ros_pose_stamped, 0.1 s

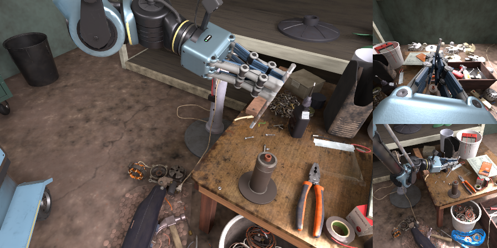R 59 -870 307, -67 -70 -23, -66 71 -25, 7. Camera -251 -660 530, 72 -15 -68, -20 -98 0
pose: {position: {x: 0.0591, y: -0.8699, z: 0.3068}, orientation: {x: 0.213, y: -0.754, z: 0.316, w: 0.534}}
gripper: {position: 0.0074}

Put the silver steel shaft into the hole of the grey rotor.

pose: {position: {x: 0.0566, y: -0.8604, z: 0.3008}, orientation: {x: 0.161, y: -0.721, z: 0.340, w: 0.582}}
gripper: {position: 0.0058}
